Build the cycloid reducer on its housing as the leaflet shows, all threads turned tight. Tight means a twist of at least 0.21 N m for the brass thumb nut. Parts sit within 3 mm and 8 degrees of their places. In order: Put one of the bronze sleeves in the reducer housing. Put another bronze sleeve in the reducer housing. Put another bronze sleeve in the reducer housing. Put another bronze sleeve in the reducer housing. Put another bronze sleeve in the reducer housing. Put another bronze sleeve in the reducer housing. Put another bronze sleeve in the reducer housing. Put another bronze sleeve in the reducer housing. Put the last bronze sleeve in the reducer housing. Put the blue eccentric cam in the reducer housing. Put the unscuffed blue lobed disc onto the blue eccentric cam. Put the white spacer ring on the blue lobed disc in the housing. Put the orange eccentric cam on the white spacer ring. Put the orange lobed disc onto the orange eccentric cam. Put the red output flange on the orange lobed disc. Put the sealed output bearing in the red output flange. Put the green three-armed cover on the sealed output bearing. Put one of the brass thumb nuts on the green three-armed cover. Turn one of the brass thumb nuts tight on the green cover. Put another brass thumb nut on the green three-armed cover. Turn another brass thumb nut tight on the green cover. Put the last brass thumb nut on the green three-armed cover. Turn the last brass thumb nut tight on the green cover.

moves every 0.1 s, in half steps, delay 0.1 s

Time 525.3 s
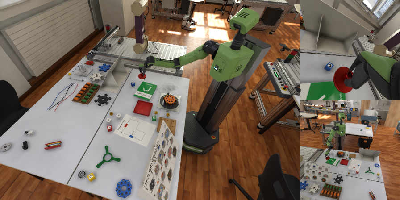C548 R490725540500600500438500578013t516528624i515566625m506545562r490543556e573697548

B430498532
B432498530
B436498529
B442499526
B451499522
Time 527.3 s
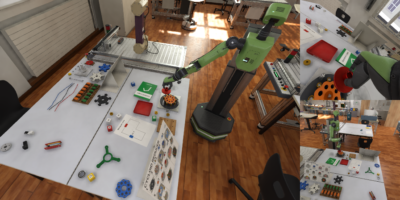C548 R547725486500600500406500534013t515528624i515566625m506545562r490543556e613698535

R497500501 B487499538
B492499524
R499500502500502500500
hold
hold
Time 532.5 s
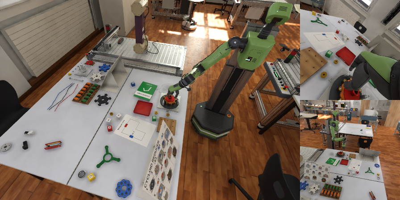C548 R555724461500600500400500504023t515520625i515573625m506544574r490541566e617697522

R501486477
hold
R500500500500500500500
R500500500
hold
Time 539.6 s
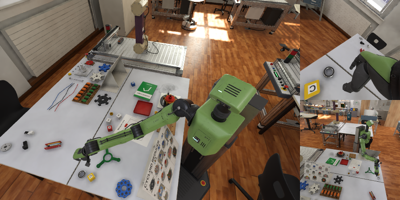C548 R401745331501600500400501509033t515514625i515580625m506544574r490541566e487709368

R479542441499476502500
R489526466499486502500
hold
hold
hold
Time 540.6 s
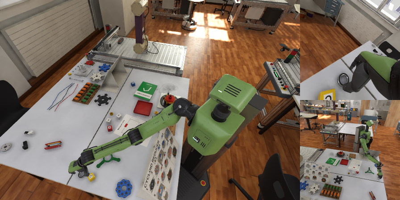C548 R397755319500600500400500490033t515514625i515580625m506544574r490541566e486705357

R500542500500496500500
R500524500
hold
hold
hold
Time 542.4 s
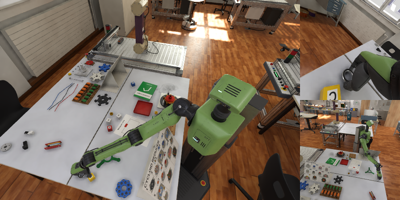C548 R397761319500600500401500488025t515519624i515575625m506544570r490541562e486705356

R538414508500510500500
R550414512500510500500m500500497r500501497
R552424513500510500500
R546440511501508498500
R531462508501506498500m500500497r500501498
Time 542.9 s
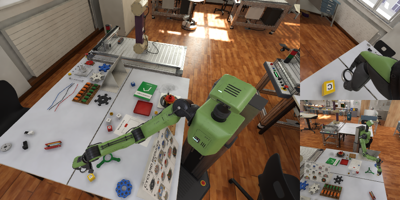C548 R406741321499600500400499497025t515519624i515575625m506544566r490541558e490712364

R515482503
R504496501
hold
hold
R500494500
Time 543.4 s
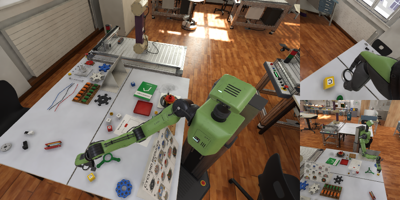C548 R411737323500600500400500499025t515519624i515575625m507544563r490542556e491713366

R500482500e500482500
R500464500e500464500
R501450498e498452499
R503446499e498452499
R500448500e498452499
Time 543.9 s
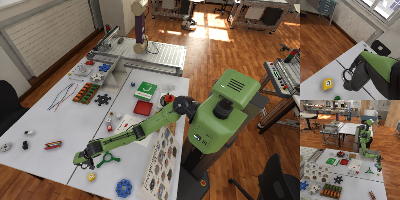C548 R411729323500600500400500499025t515519624i515575625m507544563r490542556e491707366

R500458500e500456500
R500476500e503466502
hold
hold
hold
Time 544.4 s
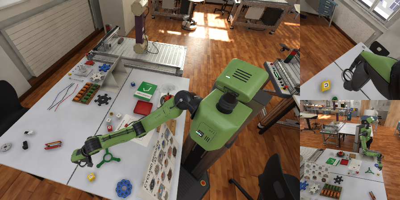C548 R411722323500600500400500499025t515519624i515575625m507544563r490542556e491697366

hold
hold
B500500498
B498500492
B495500483
B492500472
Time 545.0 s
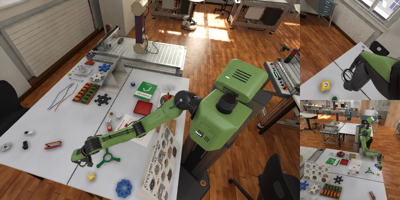C548 R410722324500600500400500500025t515519624i515575625m507544563r490542556e491698366

R502498504 B490500463
R501498503 B488501454
B486501446
R500498500 B483501439
R502498501 B481501433
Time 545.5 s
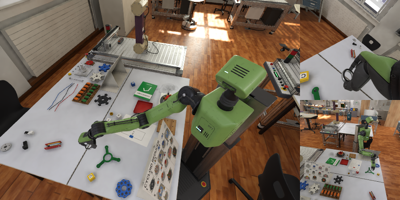C548 R412722353500600500401500514025t515519624i515575625m507544563r490542556e498698384

B480501428
R502498501 B479502422
B478502418
R502498501 B477502415
B476502415
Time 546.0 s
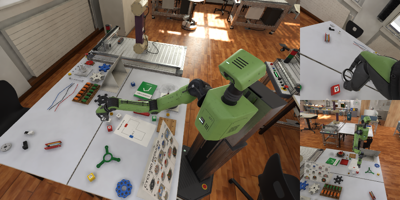C548 R426722407500600500408500539025t515519624i515575625m507544563r490542556e517698415

B476502414
B476502415
B477502415
B477502418
B479502422
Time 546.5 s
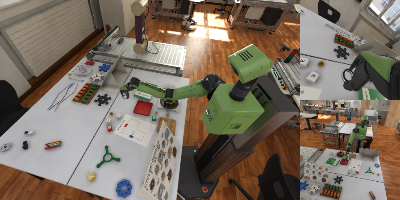C548 R460722463500600500424500565025t515519624i515575625m507544563r490542556e548698442

B480502427
B482501434
B483501440
B485501446
R500500500 B487501453
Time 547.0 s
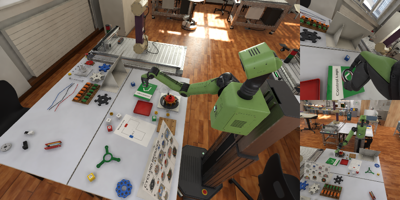C548 R499722499500600500443500582025t515519624i515575625m507544563r490542556e580698456

B490501463
R498500499 B492501472
R497500498 B495500481
B497500490
R498498499
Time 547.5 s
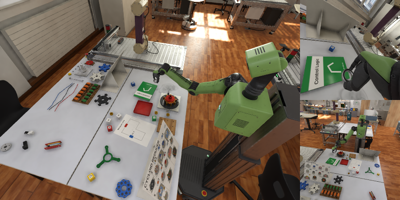C548 R522722513500600500454500589025t515519624i515575625m507544563r490542556e596698460

hold
hold
hold
R518506483500502500500
R537514467500504500500
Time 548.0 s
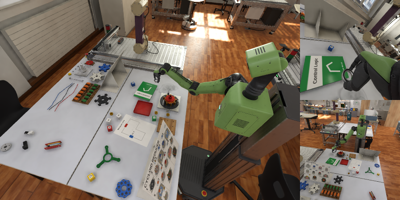C548 R522722513500600500454500589025t515519624i515575625m507544563r490542556e597698460

R559526448500506500500
R572530435500506500500
R579534428
R579536428
R578538427
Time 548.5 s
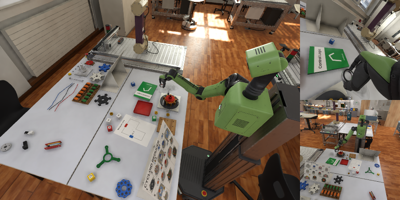C548 R537728500500600501458499591025t515519624i515575625m507544563r490542556e613708456

R574538432498498499500
R562536443498496499500
R546534456498494499500
R525522473
hold
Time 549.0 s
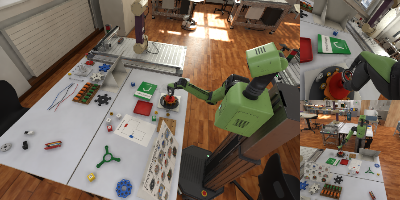C548 R555737485500600500456500590025t515519624i515575625m507544563r490542556e635714450

hold
hold
R498504496498498499500
R497508493498496499500
R498514496498496499500
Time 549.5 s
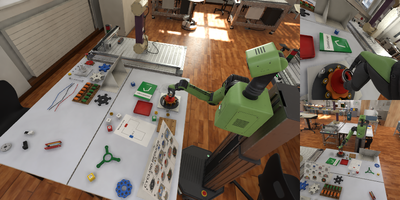C548 R556738483500600500455500589025t515519624i515575625m507544563r490542556e636715449

R500518500500496500500
R500522500500494500500
R501522498
R500522500500496500500
R500520500500496500500
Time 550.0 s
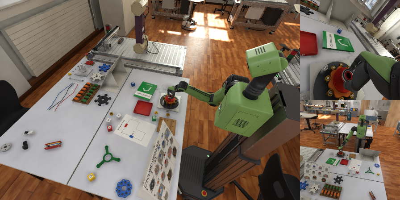C548 R556743483501600500451501587025t515520624i515575625m507544563r490542556e638715448

R498520499500496500500
R499520497500496500500
R501514498
hold
R500502500500500500500
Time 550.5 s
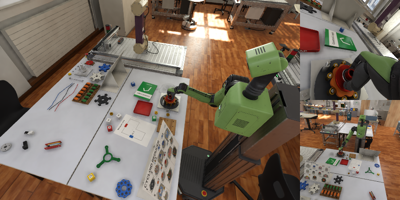C548 R556748483501600500449501586025t515520624i515575625m507544563r490542556e639716446

hold
Rt501508499i501491499m500501500r500501500
Rt500503500i500497500r500501500
Rt500499500i500501500m500499500r500499500
Rt500498500i500502500m500499500r500499500
Rt500498500i500503500
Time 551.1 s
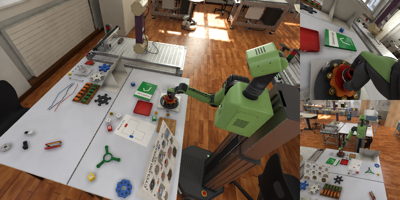C548 R556748483501600500448501586027t515518624i514575625m507545563r490543556e639716446

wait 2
Ri500502500
R500500500
R498486499500502500500i500502500
R493472500i500502500
R472458498t500499500i501500500m500500504r500499503
R455454499500494500500i500499500m500500506r500499505
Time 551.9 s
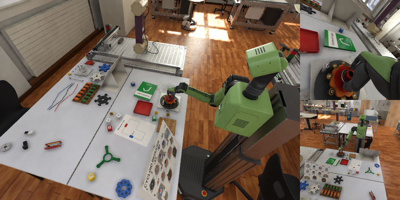C548 R555745483501600500449500586030t514516624i515579625m507544563r490542556e638716447

R445460500502490501500i500499500m500500508r500500507
R452470500502490501500m500500506r500499506
R472484498m500500505r500499505
R491494499500498500500
R500500500r500500502
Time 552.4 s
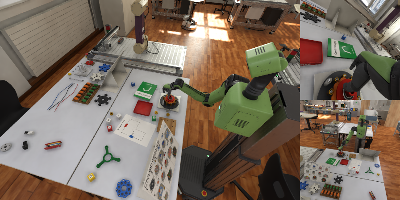C548 R544736482500600500444500583030t514516624i515578625m507543572r490540564e626716447

Rm500500501
hold
hold
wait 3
B504500501
B514500505
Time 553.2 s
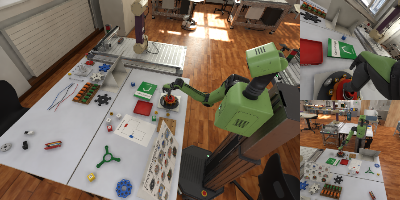C548 R544736482500600500444500583030t514516624i515578625m507543574r490540566e626716447

R499500502 B529500510
B544501515
B555501519
B560501520
B560501519
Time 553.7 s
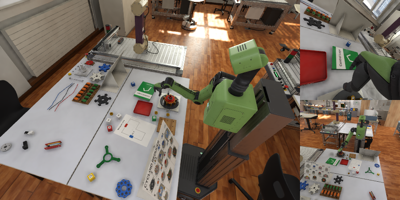C548 R520736485500600500440500580030t514516624i515578625m507543574r490540566e607716452

B556501519
B548501517
B535500512
R504498498 B519500506
B505500504
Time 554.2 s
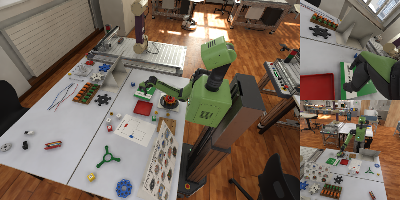C548 R490737486501600500436500577030t514516624i515578625m507543574r490540566e577716458

B499500512
B499500524
R496500499 B500500537
B500500548
R498500499 B500500557
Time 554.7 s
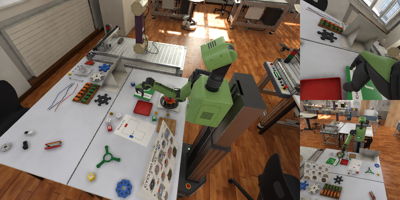C548 R483736478500600500430500572030t514516624i515578625m507543574r490540566e570716458

B500500566
R499500497 B500500573
B500500578
B500500581
B500500583
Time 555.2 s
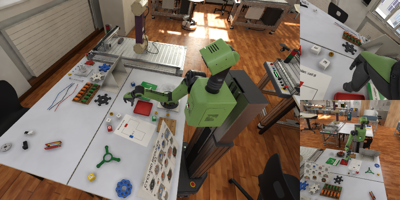C548 R461737447500600500414500552030t514516624i515578625m507543574r490540566e552716450

R501498498 B500500582
B500500580
B500500576
B500500570
B500500562
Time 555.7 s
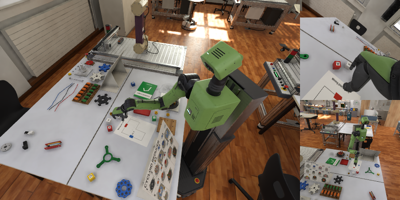C548 R447736407500600500403500526030t514516624i515578625m507543574r490540566e533716435

R502500501 B500500552
B500500542
B500500531
B500500519
R500500500
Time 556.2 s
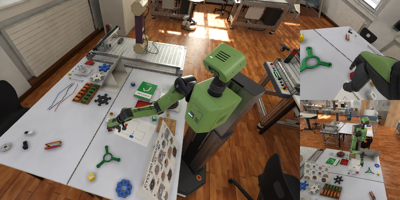C548 R444736384500600500401500510030t514516624i515578625m507543574r490540566e524716424

R501500503
hold
hold
hold
R485510483500492500500t500502500i500498500
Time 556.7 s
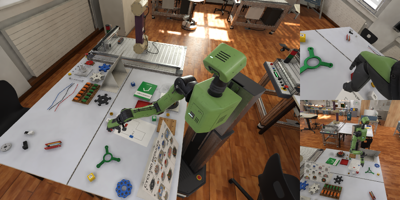C548 R444736384500600500400500510030t514516624i515578625m507543574r490540566e523716423

R467522463500484500500t500505500i500495500
R448536441500478500500
R438544427500474500500t500505500i500495500
R432550421500474500500t500504500i500496500
R433550424499476502500t500504500i500496500
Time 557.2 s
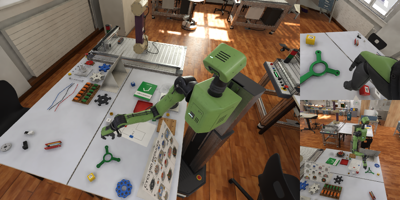C548 R433744371501600501400501493022t515521624i515573625m507543574r490540566e519715412

R444546436499482502500t500504500i500496500
R460540452499486502500t500504500i500496500
R477524473t500505500i500496500
Rt500505500i500496500
Rt500505500i500496500
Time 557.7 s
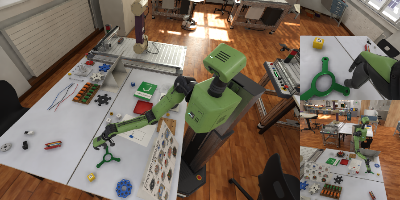C548 R422754359500600500402501480013t515527625i515567625m507543574r490540566e511711398

R502500501t500505500i500496500
Rt500504500i500495500
Rt500505500i500495500
Rt500505500i500495500
R500502500t500505500i501495500
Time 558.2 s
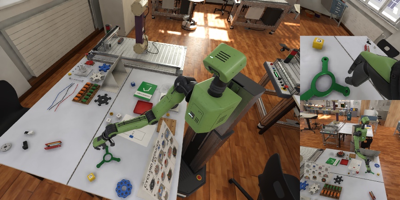C548 R422754359500600500402500480003t515534625i515561625m507543574r490540566e511711399

Rt500505500i501495500
Rt500505500i501495500
Rt500505500i500495500
Rt500504500i500495500
R501510498t500505499i500496499
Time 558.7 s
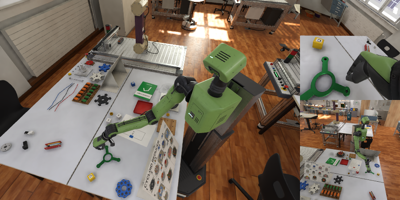C548 R422754359500600500402500481000t515541625i516554626m507543574r490540566e511711399

R499528497500498500500t501509497i502491497m500500498r500500498
R501540498m500500497r500500497
R504540501500498500500t501506498i501495498m500500497
R511530505m500500497r500500497
R521514509t500505498m500500497r500500497
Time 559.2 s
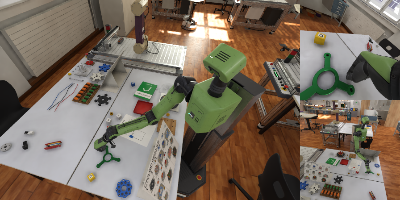C548 R423762359500600500402500479000t515542625i517553626m507543571r490540563e511711398

R528502512r500501498
R534500513t500504498i501496499
R537500513
R540500512
R539500509500498500500
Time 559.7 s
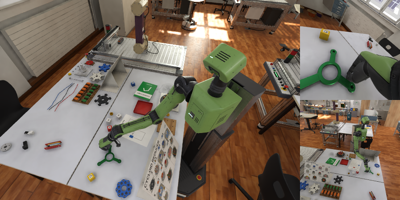C548 R430763362500600500402500479000t515543624i517554626m507543569r490541561e518715402

R542502506
R539502502500496500500
R539500499500496500500
R530500498500496500500
R517500497
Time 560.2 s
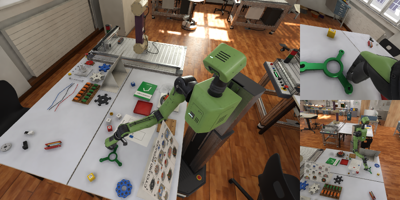C548 R440763363500600500403500476000t515543624i517554626m507543569r490541561e527719407

hold
R501502498t500503499
Ri500496499
R500492500
R500478500
R501456498500502500500
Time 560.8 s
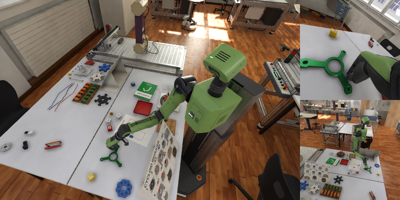C548 R442762363500600500403500476000t515542624i517554626m507543569r490541561e528720407

R503438495
R506422492
R508412488501500498500i501497499
R509414489
R508428491
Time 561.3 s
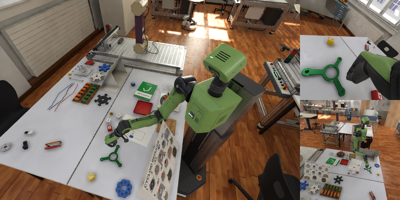C548 R443746361500600500403500477000t514542624i517553626m507543569r490541561e526719406

R506452494
R503478495
hold
hold
hold
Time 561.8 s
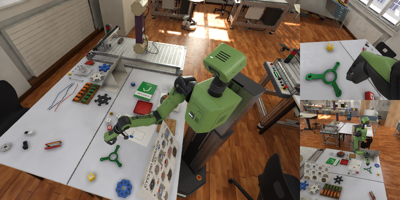C548 R444735360501600500403501477000t515542624i517553626m507543569r490541561e523717404

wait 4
Rt500502499i500500499
Rt500489502i499514503
Rt500472503i498531502m500500503r500499501
Rt501457502i499544499m500500505r500499503
Rt501460499i499540495m500500505r500499505
Rt501472497
